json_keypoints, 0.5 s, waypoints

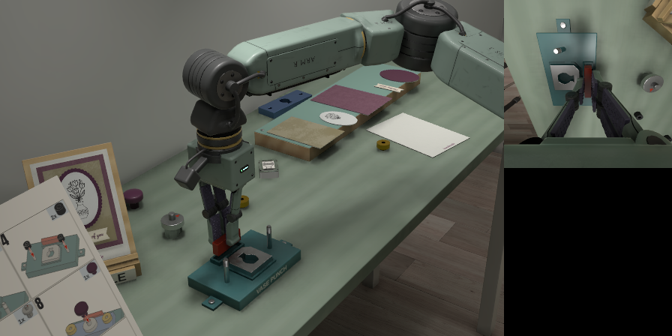R 690 248 62, 0 0 -100, 100 4 0, 10. Base. Camera 65 882 660, 58 -65 -48, -76 -65 -4
{"arm": {"points": [689.9, 247.7, 182.4, 674.7, 247.4, 62.4, 705.1, 248.5, 62.4]}, "base": [0.0, 0.0, 0.000]}

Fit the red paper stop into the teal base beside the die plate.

{"arm": {"points": [689.8, 247.2, 178.8, 679.9, 247.1, 58.8, 700.0, 247.8, 58.8]}, "base": [-0.1, 0.0, 0.000]}
